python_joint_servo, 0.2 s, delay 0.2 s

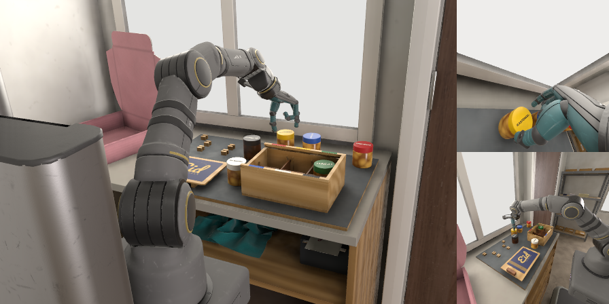R joints -20 45 -23 61 -15 52 57, 656 5 86, 0 0 -100, 74 -68 0, 36, tips 13 6 104, 13 73 105, 5 36 62. Torso joints 471. Base. Camera -398 -376 500, 81 43 -40, 45 -89 -6
arm.servo_j([-0.352, 0.792, -0.399, 1.064, -0.258, 0.903, 0.988])
arm.gripper.move(0.036)
arm.move_thumb(0.013, 0.006, 0.104)
arm.move_index(0.013, 0.073, 0.105)
arm.move_middle(0.005, 0.036, 0.062)
torso.move(0.471)
base.move(0.000, 0.000, 0.000)

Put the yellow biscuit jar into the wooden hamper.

arm.servo_j([-0.356, 0.811, -0.401, 1.091, -0.260, 0.865, 1.009])
arm.gripper.move(0.038)
arm.move_thumb(0.013, 0.005, 0.104)
